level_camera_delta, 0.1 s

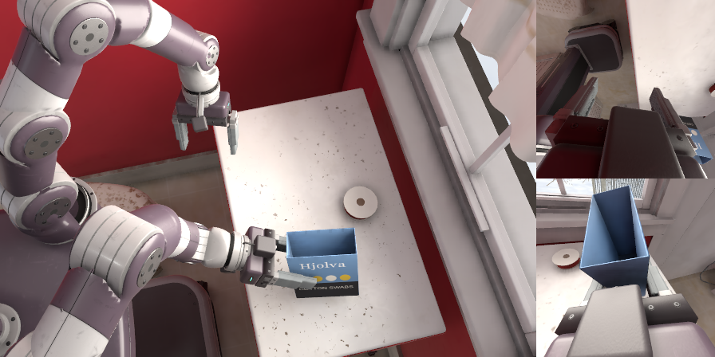R 70 894 191, 94 31 -12, -3 -29 -96, 58. L -126 897 446, 0 94 -34, 99 -5 -12, 94. Camera 1784, 0 92 38, 100 0 0

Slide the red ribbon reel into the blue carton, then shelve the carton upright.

R504500487486477497495 L517502493513522502500
